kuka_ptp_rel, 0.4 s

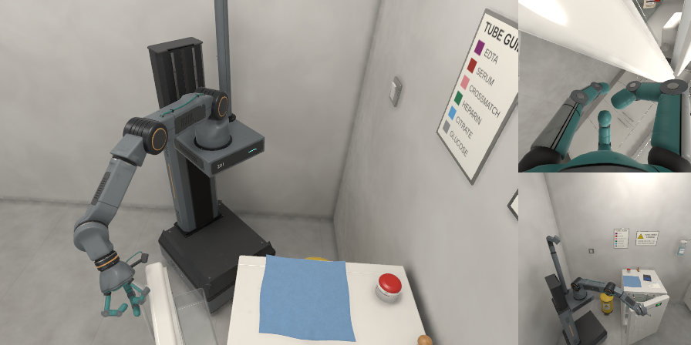R joints 63 74 50 33 58 -88, 514 -587 831, 62 4 -78, 73 -39 56, 9, tips 0 0 147, 16 9 108, -16 9 108. Torso joints 541. Camera 1100 -665 1713, -59 53 -62, 66 75 2

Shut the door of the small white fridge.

PTP_REL {A1 -2.66, A2 -5.05, A3 12.95, A4 9.40, A5 -7.94, A6 -4.53}
